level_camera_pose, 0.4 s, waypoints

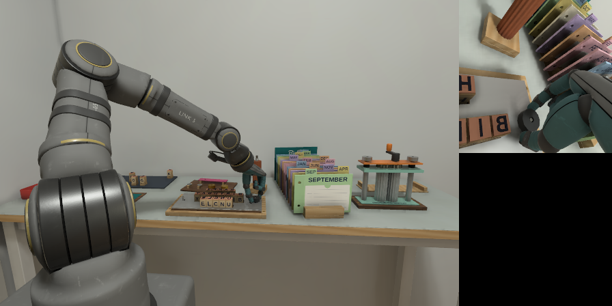R 67 259 680, 1 100 1, 82 -1 58, 14, tips 6 21 104, 15 58 106, 6 38 53. Base. Camera 292, 0 18 98, 100 2 0
R517565420501600501582499558014t500500500i500500500m500500500 B500500500

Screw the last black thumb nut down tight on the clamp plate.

R517565420501600500582499558020t506496501i498504500m499499508
